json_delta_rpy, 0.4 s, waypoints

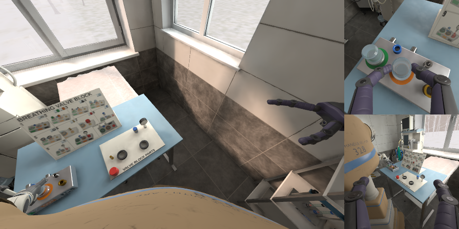R 300 -304 470, -1 98 -19, 99 -2 -12, 126, tips 0 -74 146, 0 74 147. L 98 632 104, 24 61 -76, 93 -37 0, 32, tips 0 25 146, 0 -24 146. Base. Camera 87 4 729, 62 4 -78, 7 -100 0

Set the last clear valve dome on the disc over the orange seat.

{"right": {"position": {"x": 0.0, "y": -0.5, "z": -0.1}}, "left": {"position": {"x": -0.4, "y": -0.4, "z": -10.6}, "grip": 0.14, "thumb": {"thumb_x": 0.0, "thumb_y": -10.9, "thumb_z": -3.1}, "index": {"index_x": 0.0, "index_y": 15.6, "index_z": -4.5}}, "base": {"forward": 0.5, "left": -0.6, "turn_left": -0.1}}
